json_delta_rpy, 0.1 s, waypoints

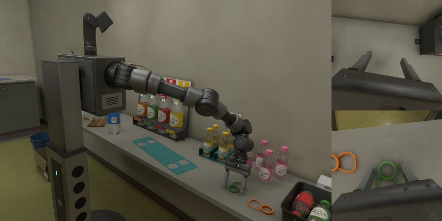R 327 -715 18, -37 -4 -93, -10 99 0, 69. L 595 487 90, 52 -12 -85, -22 -98 0, 81. Base. Camera -578 -1040 629, 74 62 -27, 65 -76 4

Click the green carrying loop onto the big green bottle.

{"right": {"position": {"x": 0.2, "y": -0.3, "z": 0.1}, "rotation": {"roll": -0.3, "pitch": 0.3, "yaw": 0.0}, "grip": 0.35}, "left": {"position": {"x": 0.0, "y": 0.0, "z": -0.1}, "rotation": {"roll": 0.0, "pitch": 0.0, "yaw": -0.3}}}
